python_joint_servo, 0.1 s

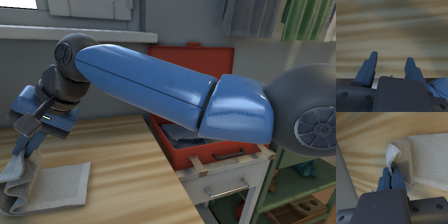R joints -16 49 51 16 -67 47, 774 44 871, 45 39 -80, -40 -72 -57, 7. L joints 3 -1 133 11 -97 -44, 498 197 880, 56 -16 -81, -62 -73 -29, 55. Torso joints 577. Base. Camera 365 111 1103, 57 -71 -41, -76 -64 5
right.servo_j([-0.282, 0.855, 0.893, 0.274, -1.165, 0.821])
right.gripper.move(0.007)
left.servo_j([0.059, -0.016, 2.316, 0.198, -1.699, -0.767])
left.gripper.move(0.055)
torso.move(0.577)
base.move(0.000, 0.000, 0.000)

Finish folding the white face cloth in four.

right.servo_j([-0.237, 0.830, 0.931, 0.337, -1.261, 0.788])
